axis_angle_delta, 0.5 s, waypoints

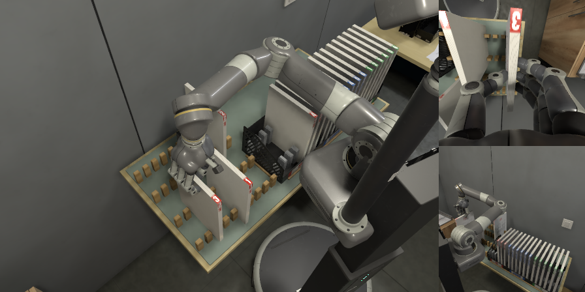R 240 473 363, -3 7 -100, -30 95 8, 10, tips 0 -18 176, 30 16 178, 0 16 178, -30 16 178. Base. Camera -269 612 1261, 53 -23 -82, -42 -91 -2

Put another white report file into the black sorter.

position: 1.5 -4.2 19.4; rotation: 0.97 -0.26 -0.04 0.7; gripper: 0.0; thumb: 0.0 2.2 -1.0; index: 0.0 -1.1 -0.4; middle: 0.0 -1.0 -0.3; ring: 0.0 -1.2 -0.5
base: 0.0 0.0 0.0
